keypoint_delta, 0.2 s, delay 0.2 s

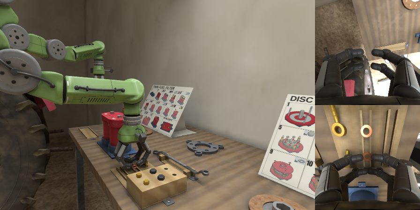R -83 299 613, 0 100 0, -84 0 -55, 15, tips 18 -16 131, 18 15 131, -18 6 130, -18 -6 130. L -367 77 1182, 0 100 0, 33 0 -94, 15, tips 19 15 131, 18 -16 131, -18 -15 131, -18 16 131. Base. Camera 1109, 0 14 99, 100 -2 0

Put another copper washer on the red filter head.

R501491499487500493511500509t500503498i500494497m500495497r500505497 L500500500501500496498500504t500500500i500500500m500501500r500500500 B500500500
